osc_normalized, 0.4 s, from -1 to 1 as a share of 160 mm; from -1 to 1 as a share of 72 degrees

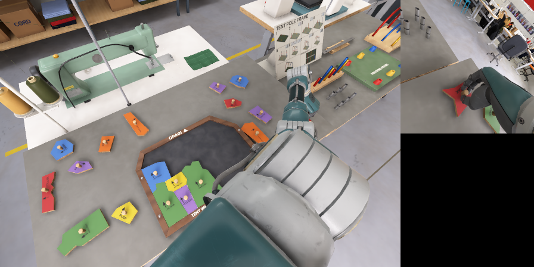R 125 -750 25, 0 0 -100, -96 -27 0, 8, tips 15 32 125, 24 56 125, 6 54 125, -10 40 66, -21 39 60. Base. Head -44 59. Camera 99 -54 697, 37 -35 -86, -70 -72 0

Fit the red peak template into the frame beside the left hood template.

[-0.001, 0.001, 0.090, 0.000, 0.000, 0.000, 1.00, 0.004, 0.061, -0.016, -0.004, -0.035, -0.005, 0.000, -0.008, -0.004, 0.000, 0.001, -0.019, -0.002, 0.000, -0.019, 0.000, 0.000, 0.000, 0.000, 0.000]
